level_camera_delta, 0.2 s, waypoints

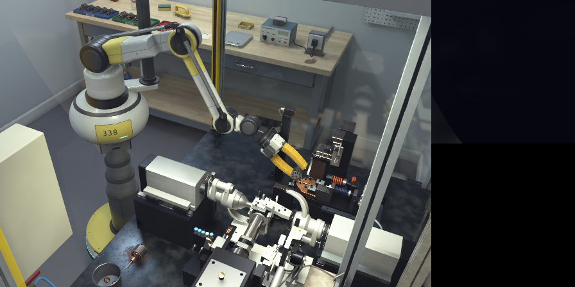R 342 1007 1180, 74 53 -41, 48 -85 -23, 42. Camera 1145, 1 60 80, 100 -2 0

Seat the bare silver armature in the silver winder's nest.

R501500500500500500490
